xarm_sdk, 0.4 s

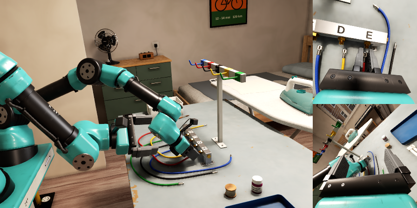R 618 -300 1048, 99 10 -14, 0 -83 -56, 94. L 797 -108 838, 64 4 -77, 6 -100 0, 12. Camera 569 -961 1370, 11 94 -33, 98 -15 -9
right.set_servo_cartesian([618.1, -300.0, 1048.0, -104.1, -54.7, -72.7])
right.set_gripper_position(850)
left.set_servo_cartesian([797.4, -108.3, 837.8, 179.9, -39.9, 3.6])
left.set_gripper_position(110)

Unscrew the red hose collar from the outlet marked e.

left.set_servo_cartesian([796.8, -108.4, 823.5, 179.9, -39.9, 3.6])
left.set_gripper_position(245)
